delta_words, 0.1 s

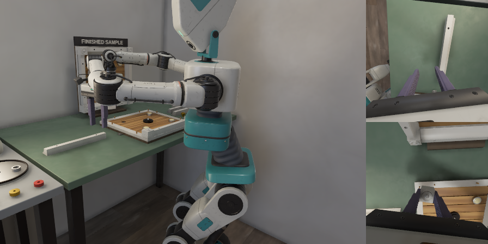R -375 363 1390, 0 100 0, 75 1 66, 41. L -344 369 1080, 1 100 1, -91 1 41, 53. Base. Camera 476, 2 30 95, 100 -6 0

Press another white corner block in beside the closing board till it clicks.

R left 15 down 18 near 20 ccw 7 close 9 L left 49 down 9 near 1 cw 7 tipleft 1 B500500500
